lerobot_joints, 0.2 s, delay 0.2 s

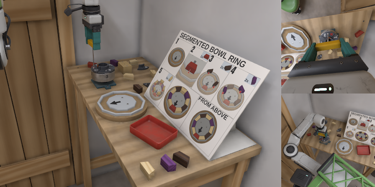R joints -18 108 90 97 -108 -88 -12, 715 -254 188, 0 0 -100, 92 39 0, 75. Torso joints 356. Base. Camera -337 -327 527, 87 -11 -48, -11 -99 4
{"j1.pos": -18.1, "j2.pos": 108.1, "j3.pos": 89.9, "j4.pos": 96.9, "j5.pos": -107.9, "j6.pos": -87.9, "j7.pos": -11.6, "grip.pos": 80, "t1.pos": 356.2, "forward.pos": 0.0, "left.pos": 0.0, "turn_left.pos": 0.0}

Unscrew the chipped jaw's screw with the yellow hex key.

{"j1.pos": -18.6, "j2.pos": 109.2, "j3.pos": 91.1, "j4.pos": 97.1, "j5.pos": -108.9, "j6.pos": -86.5, "j7.pos": -62.7, "grip.pos": 69, "t1.pos": 356.5, "forward.pos": 0.0, "left.pos": 0.0, "turn_left.pos": 0.0}
